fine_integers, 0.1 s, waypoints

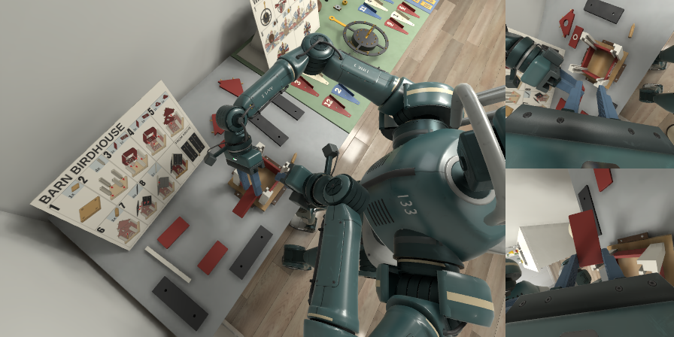R 424 35 163, -44 53 -73, 65 -38 -66, 44. L 349 22 243, 39 -34 -86, -87 17 -46, 28. Base. Camera 443 249 819, -1 -38 -92, -97 -21 10
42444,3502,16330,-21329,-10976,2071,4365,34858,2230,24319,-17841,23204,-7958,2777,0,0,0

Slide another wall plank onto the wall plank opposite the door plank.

39593,-986,19343,-20158,-9768,4164,3366,34949,2222,24251,-17886,23190,-7804,2777,1,-5,-3
